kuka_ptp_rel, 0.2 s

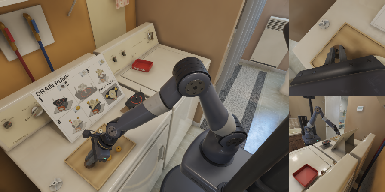R joints -46 41 87 40 16 128, 453 458 46, 31 57 -76, 88 -47 1, 16. Torso joints 511. Camera 42 553 757, 49 -54 -69, -75 -67 0

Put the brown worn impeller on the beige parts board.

PTP_REL {A1 0.07, A2 0.31, A3 0.07, A4 0.95, A5 -0.25, A6 -1.03}
GRIP(0.0)
